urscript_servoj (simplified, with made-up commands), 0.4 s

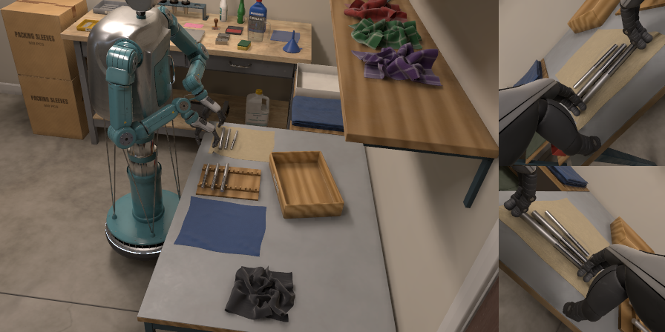R joints -2 14 -43 122 -19 -78 40, 336 -75 829, 2 0 -100, 100 7 2, 50, tips 15 14 124, 21 80 125, 4 80 126. L joints 36 37 -85 125 -3 -85 84, 330 100 828, 1 0 -100, -100 7 -1, 50, tips 15 -14 124, 21 -80 125, 4 -80 125. Torso joints 364. Base. Camera 683 -1730 1960, -7 80 -59, 99 13 6
right: servoj([-0.0347, 0.2370, -0.7424, 2.1249, -0.3341, -1.3620, 0.7053])
right: rq_move(121)
right: set_thumb([0.015, 0.014, 0.124])
right: set_index([0.021, 0.080, 0.125])
right: set_middle([0.004, 0.080, 0.126])
left: servoj([0.6348, 0.6454, -1.4921, 2.1792, -0.0594, -1.4875, 1.4586])
left: rq_move(121)
left: set_thumb([0.015, -0.014, 0.124])
left: set_index([0.021, -0.080, 0.125])
left: set_middle([0.004, -0.080, 0.125])
set_torso([0.364])
set_base([0.000, 0.000, 0.0000])

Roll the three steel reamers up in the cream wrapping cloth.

right: servoj([-0.0492, 0.2400, -0.7470, 2.1017, -0.3480, -1.3299, 0.7208])
right: rq_move(122)
left: servoj([0.6181, 0.6390, -1.4998, 2.1536, -0.0806, -1.4674, 1.4669])
left: rq_move(119)
left: set_index([0.022, -0.080, 0.125])
left: set_middle([0.003, -0.080, 0.126])
